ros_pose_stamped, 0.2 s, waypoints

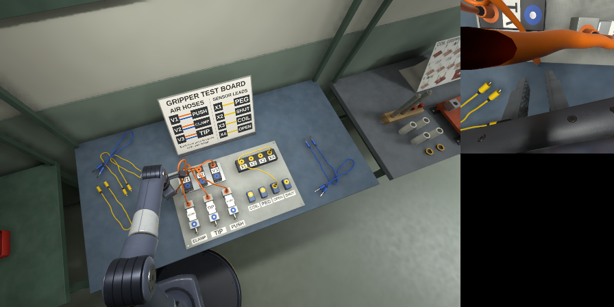R 506 -112 115, 1 -2 -100, -94 -33 0, 25. Base. Camera 210 -249 1086, 35 -16 -92, -34 -94 3
pose: {position: {x: 0.5061, y: -0.1116, z: 0.1145}, orientation: {x: 0.816, y: -0.578, z: 0.008, w: 0.006}}
gripper: {position: 0.0246}
base: {forward: 0.0000, left: 0.0000, turn_left: 0.000}

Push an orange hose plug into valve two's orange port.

pose: {position: {x: 0.5078, y: -0.1119, z: 0.0969}, orientation: {x: 0.816, y: -0.579, z: 0.007, w: 0.006}}
gripper: {position: 0.0252}
